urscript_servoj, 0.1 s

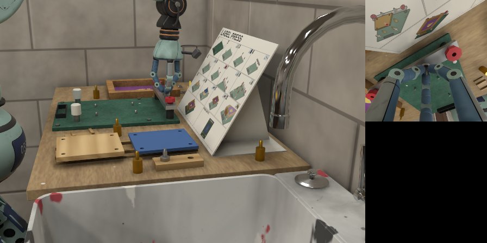R joints -10 29 94 -4 53 163, 486 84 89, -7 -4 -100, -86 -50 8, 7, tips 0 -11 146, 11 6 147, -10 5 147. Torso joints 268. Base. Camera 266 -1184 391, 20 93 -30, 98 -21 1
servoj([-0.1801, 0.5048, 1.6448, -0.0664, 0.9314, 2.8386])
rq_move(242)
set_thumb([0.000, -0.011, 0.146])
set_index([0.011, 0.006, 0.147])
set_middle([-0.010, 0.005, 0.147])
set_torso([0.268])
set_base([0.000, 0.000, 0.0000])

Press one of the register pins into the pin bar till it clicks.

servoj([-0.1801, 0.5102, 1.6486, -0.0662, 0.9217, 2.8387])
rq_move(255)
set_thumb([0.000, -0.005, 0.142])
set_index([0.000, 0.000, 0.141])
set_middle([0.001, -0.001, 0.140])
